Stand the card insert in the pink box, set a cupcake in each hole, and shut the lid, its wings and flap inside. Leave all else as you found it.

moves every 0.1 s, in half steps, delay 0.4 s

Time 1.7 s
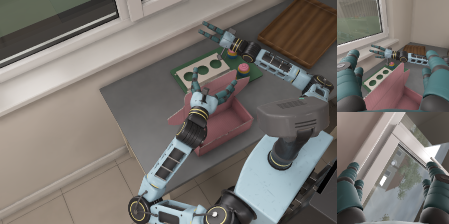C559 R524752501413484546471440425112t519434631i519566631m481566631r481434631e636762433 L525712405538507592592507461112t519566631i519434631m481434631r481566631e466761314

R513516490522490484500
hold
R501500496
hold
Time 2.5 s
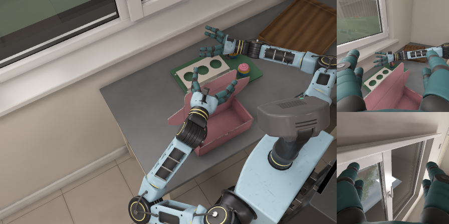C559 R526762496403495524476500403112t519434631i519566631m481566631r481434631e638748438 L525712405539507592592507461112t519566631i519434631m481434631r481566631e466761314

hold
R501496494
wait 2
R501502496507498495500t500505500i500495500m500495500r500505500 L493502493498500500500t500492500i500509500m500509500r500491500
R501506496515492490500 L482508487496500503500t500488500i500512500m500512500r500488500
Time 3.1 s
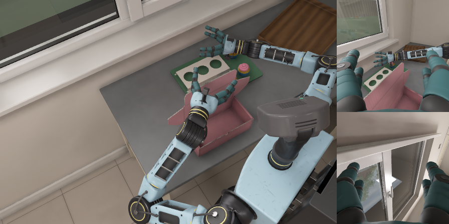C559 R526762496403495524476500403112t519434631i519566631m481566631r481434631e639748437 L525712405539507592592507461112t519566631i519434631m481434631r481566631e466761314

R499512496525486482500t500505500m500495500r500505500 L464516477490502504500t500489500i500512500m500512500r500488500
R497518496534480474500t500506501i500490502m500490502r500510502 L449522470487504506500t500489500i500511500m500511500r500489500
R497522494543476467500t500501500i500499500m500499500r500501500 L435526464483504507500t500489500i500511500m500511500r500489500
R497524496547472462500 L431528461483504507500t500489500i500511500m500511500r500489500
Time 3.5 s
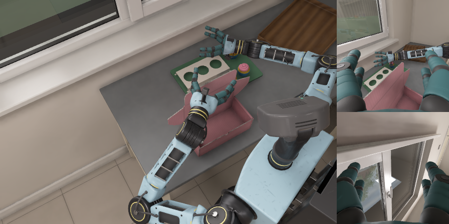C559 R526763496403496522478504403108t519438631i519562631m481562631r481438631e638747438 L524713404538508592592507461102t519559631i519441631m481441632r481559631e465761313

R499524496548472460500 L429530459483504505500t500489500i500511500m500511500r500489500
R499526496548472460500 L429532459485504505500t500495500i500505500m500505500r500495500
R497524496548472460500 L429532459485502507500t500493499i500510499m500510499r500490499
R497524496548472460500 L429532459485502507500t500496500i500504500m500504500r500496500
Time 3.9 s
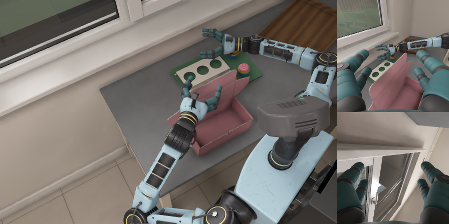C559 R525767495401510509494529405101t519441632i519558632m481558632r481442632e636745440 L514717399540518590591506459075t519545631i519454631m481454631r481546631e462760302

R497522496548472460500 L429532459485502507500t500499500i500501500m500501500r500499500
R497522496550472461500 L429532459485502505500t500489499i500516498m500516498r500484498
R497522496550472461500 L429534459485502507500t500499500i500501500m500501500r500499500
R495522497550472461500 L429534459487502506500t500501500
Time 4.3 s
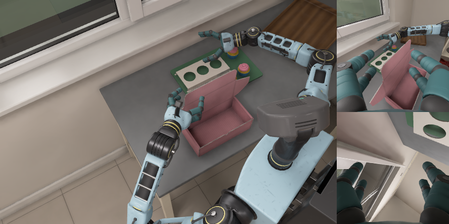C559 R524772495405531498519554418103t519440631i519560631m481560631r481440631e631745442 L501723392541527587590505457058t519537631i519463631m481463631r481537631e461760290

R495520497548474460500 L429532459487502506500
R495520495548474460500 L429532459486502504500r500503500
R495520495549474462500 L429534459485500505500
R495520493549472462500 L429534459485500505500
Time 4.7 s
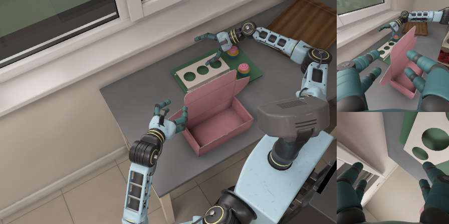C559 R524776494415553496545568442103t519440631i519560631m481560631r481440631e627744444 L489729385541536584589505455050t519534631i519467631m481467631r481533631e462759280

R495522495549472462500 L429534459487500506500
R495522493550472461500 L429534461487500506500
R495524493550472461500 L429534461487500506500
R495524493549472462500 L431534461486502504500
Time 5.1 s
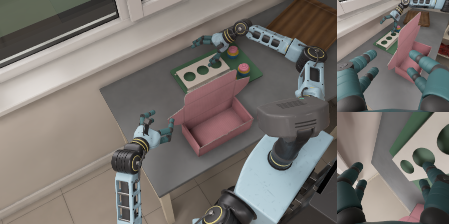C559 R523781494430571501568567471103t519440631i519560631m481560631r481440631e623744446 L477735378540543581589503454055t519536631i519464631m481464631r481536631e464758274

R495524495549472462500 L430534459486502504500
R495524493549472462500 L430532459486500504500
R495526493549472462500 L429532461487500506500
R497528492549472462500 L431532461487500506500
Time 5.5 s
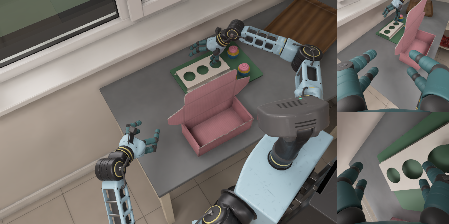C559 R523786493447583514585553503103t519440631i519560631m481560631r481440631e619743447 L464741371539550577588502453055t519536631i519464631m481464631r481536631e464757270

R497528494547474462500 L433532462487502506500
R497528494545476464500 L437532464487502506500
R497522496536480472500 L449526472488500504500
R499516496525486482500 L464518479492500503500
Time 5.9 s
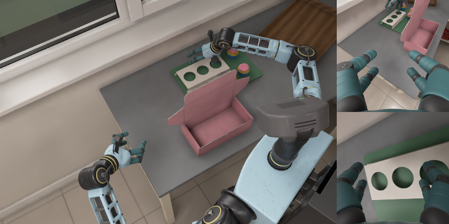C559 R522790493463587531591528531103t519440631i519560631m481560631r481440631e614744448 L452747364539557573588501452055t519536631i519464631m481464631r481536631e464755268

R502508498515492490500 L482508489
hold
hold
hold
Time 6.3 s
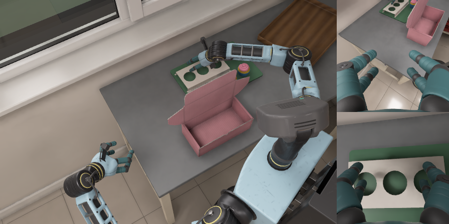C559 R522795493473584547589503546103t519440631i519560631m481560631r481440631e611745449 L442752359538562569588500452055t519536631i519464631m481464631r481536631e464754269

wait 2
R502500500
L504498497
hold
R502500500
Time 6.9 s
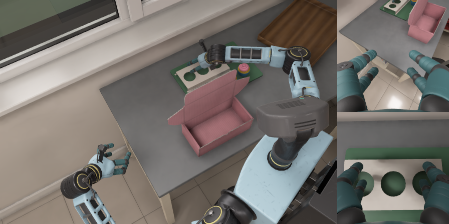C559 R522795493474583549588500547103t519440631i519560631m481560631r481440631e611746449 L441752359538563568587500452055t519536631i519464631m481464631r481536631e464754269

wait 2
R502508500
R500518500
R500532500500498500500
R500540500e494508499
R502536500e498506498
R502526500e494500501
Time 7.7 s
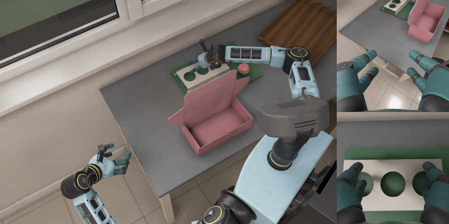C559 R522796493474583549588500547103t519440631i519560631m481560631r481440631e611746448 L441752358538563568588500452055t519536631i519464631m481464631r481536631e464754269

Re496500501
hold
hold
R502500500498500500500t500505500i500495500m500495500r500505500
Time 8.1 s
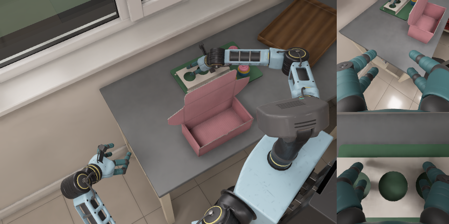C559 R522803493474583549588499548103t519440631i519560631m481560631r481440631e610747448 L441752358538563568588500452055t519536631i519464631m481464631r481536631e464753269

Rt500511500i500489500m500489500r500511500
Rt500511500i500489500m500489500r500511500
Rt500501500i500498500m500498500r500502500
Rt500505501i500492501m500492501r500508501
Rt500509501i500486501m500486501r500514501
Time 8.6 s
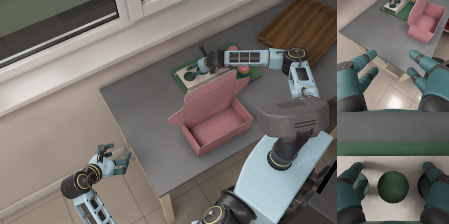C559 R522804493474584548588500548094t519445631i519555632m481555632r481445632e610747448 L441752358538563568588500452055t519536631i519464631m481464631r481536631e464754269

Rt500512500i500482500m500482500r500519500
Rm500483500r500517500
hold
Rt500493499i500510499m500499499r500502499
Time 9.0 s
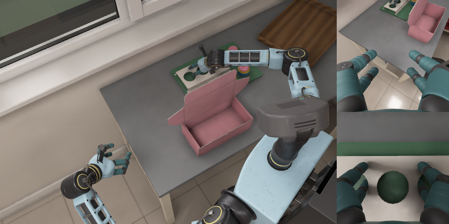C559 R522804493474584548588500548081t519451632i519548632m481550632r481450632e610747448 L441752358538563568587500452055t519536631i519464631m481464631r481536631e464754269

Ri500514498
Ri500516498m500498499
Ri500508499m500496500r500504500
Ri500501500m500495500
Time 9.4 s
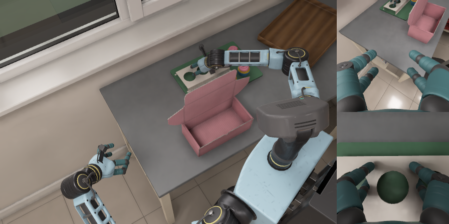C559 R522804493474584548588500548058t519461632i519536632m481548632r481451632e610747448 L441752358538563568587500452055t519536631i519464631m481464631r481536631e464754269

R502496500
R502492500500498500500i500497500m500495500r500505500
R502484498500494500500m500494500
R506470497500484502500i500499500r500506500
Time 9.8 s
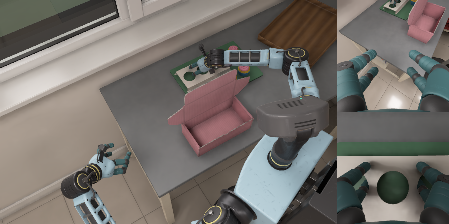C559 R522804493474584548588500548080t519454631i519550630m481550631r481451631e610747448 L441752358538563568587500452055t519536631i519464631m481464631r481536631e464754269

R511458494500472502500m500494501r500506501
R519450493500458500500m500494501
R525450492500450500500m500493501r500507501
R531450491500444500500m500493501
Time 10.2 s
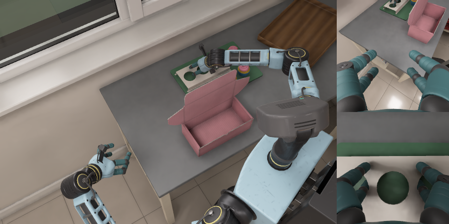C559 R522802493473584547587500550078t519453631i519547630m481549630r481451630e611746448 L441752358538563568587500452055t519536631i519464631m481464631r481536631e464754269

R533452489500442500500r500508501
R536456486500442500500m500492501
R538458484500442500500r500508501
R540460483500442500500r500509501
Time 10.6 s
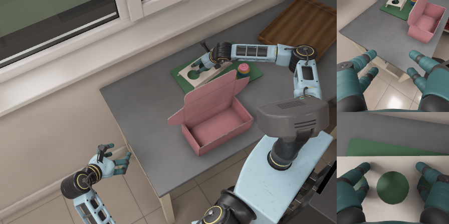C559 R525794492462584540572500569078t519453631i519547631m481549631r481451631e620742447 L441752358538563568587500452055t519536631i519464631m481464631r481536631e464754269

R542462483500442500500m500491501
R542462485498444500500
R540464485498448500500
R530470487498458500500m500490501r500510501
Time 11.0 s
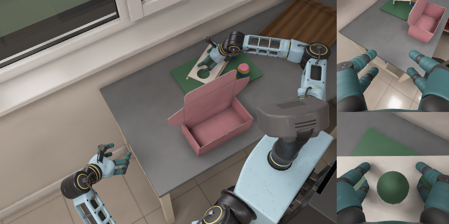C559 R530787489451583525544499590078t519453631i519547631m481549631r481451631e629738445 L441752358538563568587500452055t519536631i519464631m481464631r481536631e464754269

R521478491500470500500
R511488494500482500500
Rm500489501
Rr500511500
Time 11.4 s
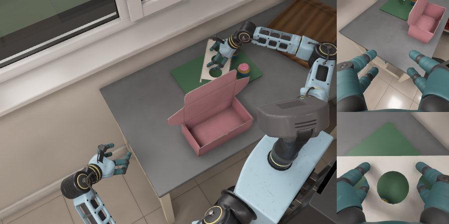C559 R537781487445583508514499599078t519453631i519547631m481549631r481451631e633735443 L441752358538563568587500452055t519536631i519464631m481464631r481536631e464754269

hold
Rm500488500r500512500
hold
B499500499
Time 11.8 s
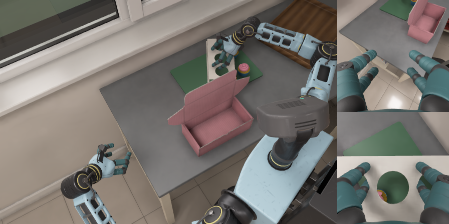C559 R539779486445583502503499600078t519453631i519547631m481548631r481451631e634735443 L441752358538563568587500452055t519536631i519464631m481464631r481536631e464754269

B498499497
Rm500487500r500512500 B497498494
Rr500513500 B495498492
B493497490
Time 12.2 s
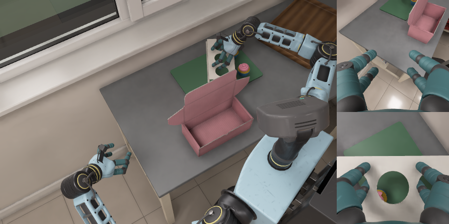C559 R539779486445583502503499600078t519453631i519547631m481548631r481452631e634735442 L441752359538563568587500452055t519536631i519464631m481464631r481536631e464754269

B492497489
Rm500487501 B492497487
Rr500514501 B491496486
Rm500486501 B491496485
